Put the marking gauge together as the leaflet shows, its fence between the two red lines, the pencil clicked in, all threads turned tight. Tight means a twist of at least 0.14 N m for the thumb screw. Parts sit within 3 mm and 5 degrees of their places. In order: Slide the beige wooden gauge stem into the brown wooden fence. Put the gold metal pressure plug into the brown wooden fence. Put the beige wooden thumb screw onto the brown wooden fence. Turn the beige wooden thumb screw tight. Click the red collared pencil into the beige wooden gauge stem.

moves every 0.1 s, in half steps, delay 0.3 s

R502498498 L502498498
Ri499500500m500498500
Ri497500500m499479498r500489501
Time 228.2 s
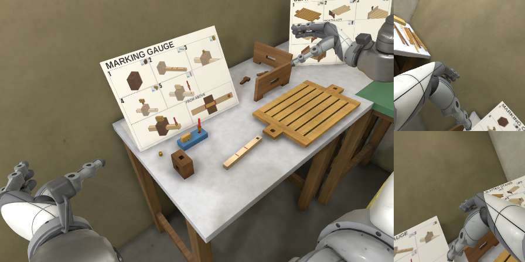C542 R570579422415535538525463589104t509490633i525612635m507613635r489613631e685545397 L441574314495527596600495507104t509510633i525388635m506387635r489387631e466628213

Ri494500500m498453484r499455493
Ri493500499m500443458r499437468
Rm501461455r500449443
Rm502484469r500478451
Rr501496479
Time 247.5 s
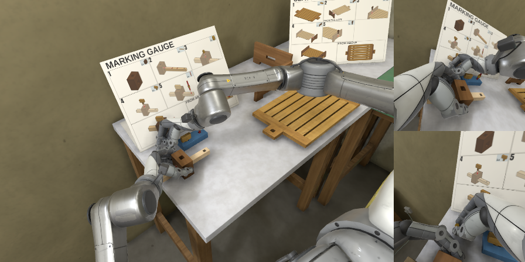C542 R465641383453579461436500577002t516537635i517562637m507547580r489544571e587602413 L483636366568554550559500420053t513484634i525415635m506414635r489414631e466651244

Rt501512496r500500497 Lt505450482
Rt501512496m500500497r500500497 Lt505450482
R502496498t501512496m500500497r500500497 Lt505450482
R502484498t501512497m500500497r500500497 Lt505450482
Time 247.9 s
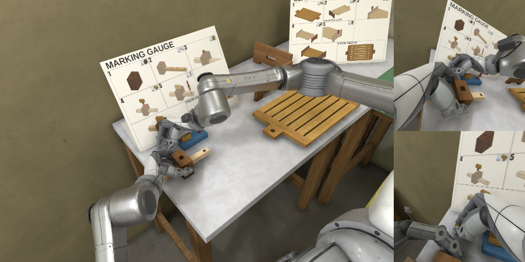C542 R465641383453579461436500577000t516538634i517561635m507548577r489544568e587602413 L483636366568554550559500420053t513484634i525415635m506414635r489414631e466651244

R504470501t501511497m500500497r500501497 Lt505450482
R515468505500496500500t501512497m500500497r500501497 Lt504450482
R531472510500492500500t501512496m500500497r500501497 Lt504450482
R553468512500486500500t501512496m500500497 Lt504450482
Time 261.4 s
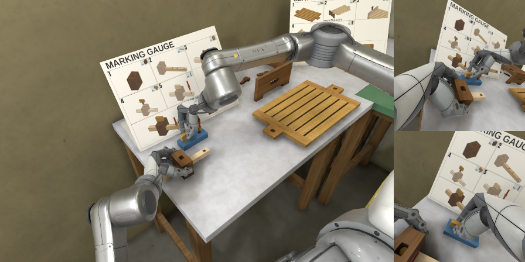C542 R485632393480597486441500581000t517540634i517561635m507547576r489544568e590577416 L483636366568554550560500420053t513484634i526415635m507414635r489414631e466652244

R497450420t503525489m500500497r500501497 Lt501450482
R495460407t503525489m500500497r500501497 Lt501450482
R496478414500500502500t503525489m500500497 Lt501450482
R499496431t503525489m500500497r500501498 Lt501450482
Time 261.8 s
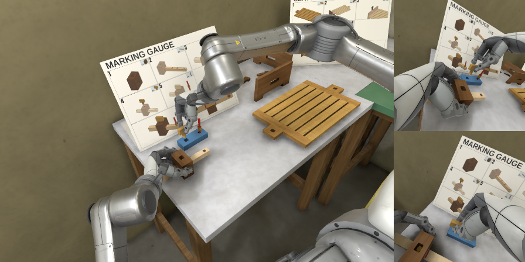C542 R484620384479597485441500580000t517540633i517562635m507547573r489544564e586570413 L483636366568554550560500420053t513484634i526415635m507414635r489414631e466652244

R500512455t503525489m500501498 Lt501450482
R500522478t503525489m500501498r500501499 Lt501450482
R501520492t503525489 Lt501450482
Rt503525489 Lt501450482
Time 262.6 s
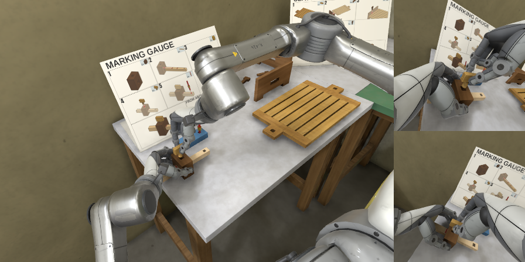C542 R483620366479597485441499580000t517540633i517562635m507549568r489546560e578568407 L483636366568554550560500420053t513484634i526415635m507414635r489414631e466652245

R504512503502500500500t503525489 Lt502450482
R506518503t503525489 Lt502450482
R504518501t503525489 Lt502450482
R502512498t503525489 Lt502450482
Rt503525489 Lt502450482
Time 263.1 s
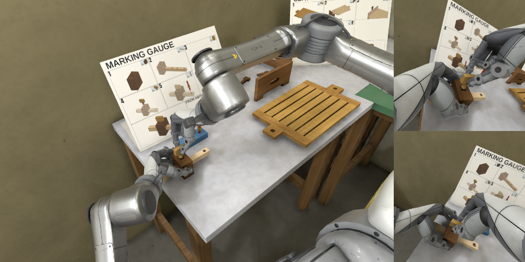C542 R483622366479597486441499580000t517540633i517562635m507549568r489546560e578569407 L483636366568554550560500420053t513484634i526415635m507414635r489414631e466652245

R502504500t503525489 Lt502450482
Rt503525489 Lt502450482
R502504500500504500500t503525489 Lt502450482
R502504500500508500500t503525489 Lt502450482
R502504498500516500500t503525489 Lt502450482
R504504499500528498500t503525489 Lt502450482
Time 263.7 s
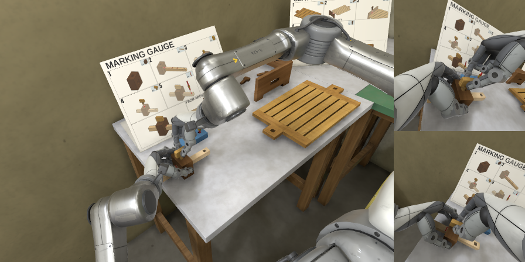C542 R483624366478597486441498581000t517540633i517561635m507549568r489546560e578570407 L483636366568554550560500420053t513484634i527415635m507414635r489414631e466652245

R505504497500534498500t503526489 Lt502450482
R503504496502536500500t503526489e467500471 Lt502450482
R505504497502536500500t503525489 Lt502450482
R505504497500536498500t502524490i504476489 Lt502450482
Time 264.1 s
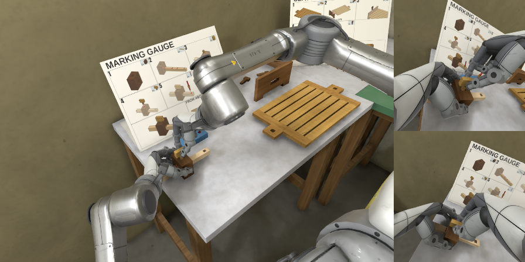C542 R484624366477597489454499589000t517539633i518561635m507549567r489546560e573568403 L483636366568554550559500420053t513484634i527415635m507414635r489414631e466652245

R502502498500526498500t501512496i502488496 Lt502450482
Rt500499500i499500500 Lt502450482i496530492
R502502500500504500500i499500500 Lt502450482
Ri499501500 Lt503450482
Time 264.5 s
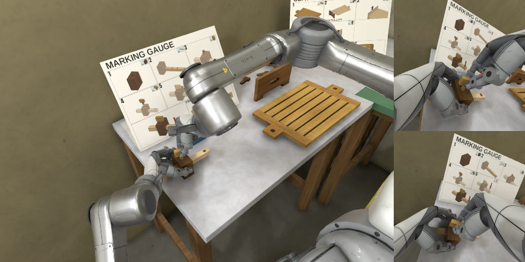C542 R484624366475597496477498597000t517540633i519561635m507549567r489546560e568568398 L483636366568554550559500420053t513484634i527415635m507414635r489414631e466652245

Rt500500499 Lt503450482
Rt500499500i500501500 Lt503450482
Rt499495500i499505499m500500501r500500501 Lt503450482
Rt498491500i499511499m500499505r500498505 Lt503450482
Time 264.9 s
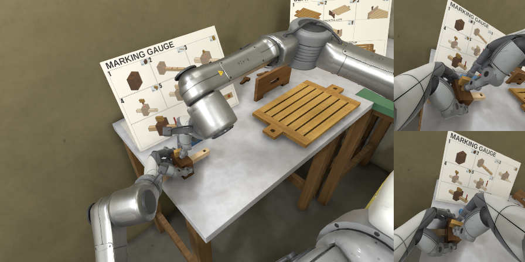C542 R484624366475597497481498598003t516537633i517563636m507549567r489546560e567568398 L483636366568554550559500420053t513484634i525415635m507414635r489414631e466652245

Rt498489500i499512500m500499504r500497507 Lt503450482
Rt498489501i500512501m500499508r500498507 Lt503450482
Rm500500505r500499506 Lt503450482
Ri500504500m499500506r500500504 Lt503450482
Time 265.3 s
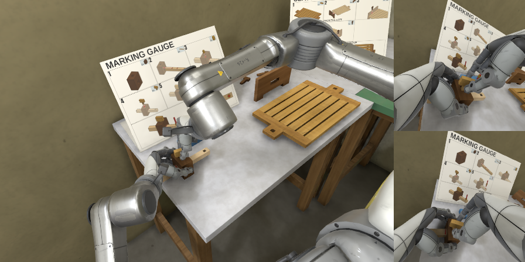C542 R484624366475597497481498598016t515528633i516573635m507548571r489544565e567568398 L483636366568554550559500420053t513484634i525415635m507414635r489414631e466652245

Rm499500504 Lt503450482
Lt503450482
Lt503450482
R502496498 Lt503450482
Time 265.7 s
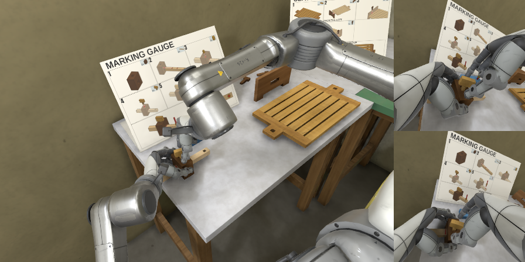C542 R484624366475597497481498598027t514521634i517581635m506547579r489543571e567568398 L483636366568554550559500420053t513484634i525415635m507414635r489414631e466652245

Lt503450482
R502496500 Lt503450482
R496496501502494502500 Lt503450482
R486492501507486505500 Lt503450482
R480492500511478508500 Lt503450482
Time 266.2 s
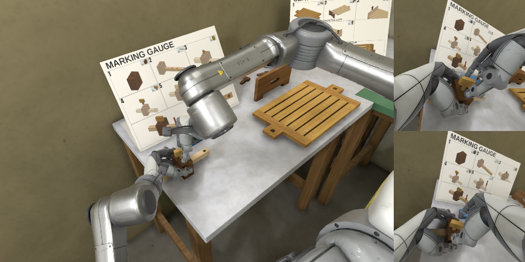C542 R484624366475597497481498598027t514521634i516581635m506547580r489543571e567568398 L483636366568554550559500420053t513484634i525415635m507414635r489414631e466652245

R479490502514472511500 Lt503450482
R480490507516468513500 Lt503450482
R482490509516466513500 Lt503450482
R481492513512470510500e519508520 Lt503450482
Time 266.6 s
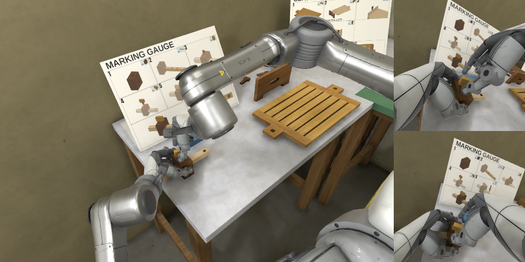C542 R480623366471596499469492595027t514521634i516581635m506547580r489543571e568566398 L483636366568554550559500420053t513484634i525415635m507414635r489414631e466652245

R482494519511478508500 Lt503450482
R491496527507486507500 Lt503450482
R502498533 Lt503450482
R517498532t501504499 Lt503450482
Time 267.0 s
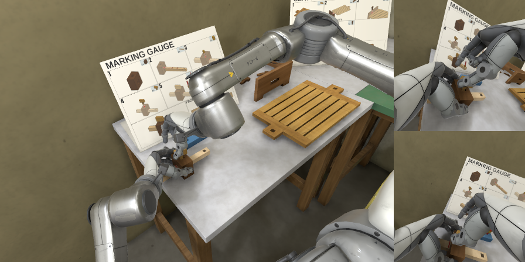C542 R475621368464593502450479584029t513519635i516581635m506547580r489543571e572566402 L483636366568554550559500420053t513484634i525415635m507414635r489414631e466652245

R528500526 Lt503450482
R534502512 Lt503450482
R537502497 Lt503450482
R532502482t499495501 Lt503450482
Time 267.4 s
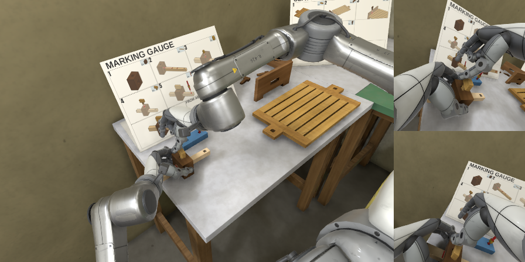C542 R476620374461592502447476581025t514523634i516581635m506547580r489543571e577566406 L483636366568554550559500420053t513484634i525415635m507414635r489414631e466652245

R522502470t499493501 Lt503450482
R507502465t499491501 Lt503450482
R490500464t499491501 Lt503450482
R477500471t499492501 Lt503450482
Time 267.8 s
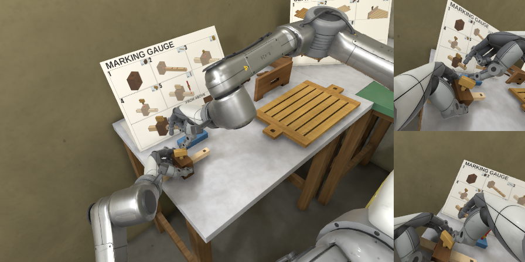C542 R482621373461592502447476581020t515527633i516581635m506547580r489543571e579565408 L483636366568554550559500420053t513484634i525415635m507414635r489414631e466652244

R468500486 Lt503450482m499516496
R469500504 Lt503450482
R474498520t501503500 Lt503450482
R484498530t501505500 Lt503450482
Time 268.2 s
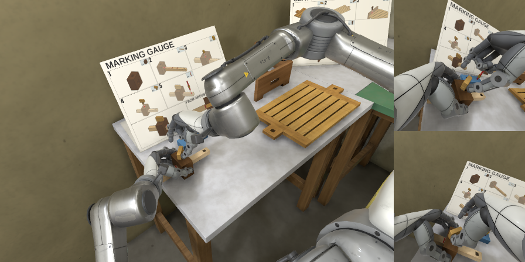C542 R479621367462592502446476581032t513516634i516581635m506547580r489543571e574565403 L483636366568554550559500420053t513484634i525415635m507414635r489414631e466652244

R498500534t501506500 Lt502450482
R514500533t501507499 Lt502450482
R527498527t501507499 Lt502450482
R536500515t501505499 Lt502450482
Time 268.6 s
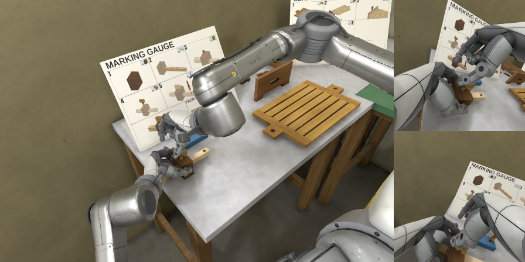C542 R474621371462592502447476581033t513515635i516581635m506547580r489543571e574566404 L483636366568554550559500420053t513484634i525415635m507414635r489414631e466652245

R539502497 Lt502450482
R534502482t500497501 Lt502450482
R522502470t499494501e494506497 Lt502450482
R507502465t499492501 Lt502450482
